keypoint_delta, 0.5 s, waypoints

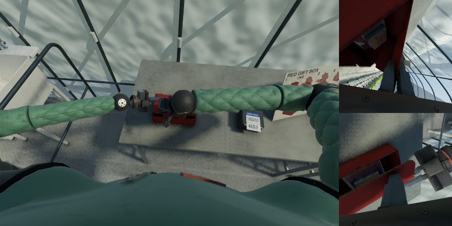R -27 624 379, -37 85 37, -91 -42 6, 0. L -54 682 473, 89 35 30, 10 -79 60, 7. Base. Head 3 60. Camera 831, 0 87 50, 100 0 0

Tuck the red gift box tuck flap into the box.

R502555510499501498499501498 L500498501499506497501494505 B500500500 E499500
